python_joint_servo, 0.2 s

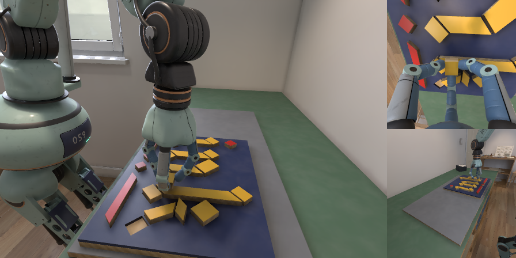R joints 29 36 96 2 46 -2, 430 -255 70, -8 0 -100, 88 -47 -7, 24, tips 0 -21 146, 18 11 146, -16 9 145. Torso joints 277. Base. Camera 514 -565 324, -10 90 -43, 99 12 2
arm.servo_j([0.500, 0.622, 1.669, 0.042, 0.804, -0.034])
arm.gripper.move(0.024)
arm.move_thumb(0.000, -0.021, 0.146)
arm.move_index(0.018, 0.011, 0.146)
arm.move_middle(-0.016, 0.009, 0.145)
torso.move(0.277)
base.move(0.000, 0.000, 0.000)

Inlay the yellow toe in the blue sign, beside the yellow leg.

arm.servo_j([0.552, 0.639, 1.642, 0.035, 0.827, 0.184])
arm.gripper.move(0.010)
arm.move_thumb(0.000, -0.018, 0.145)
arm.move_index(0.015, 0.008, 0.145)
arm.move_middle(-0.014, 0.008, 0.145)
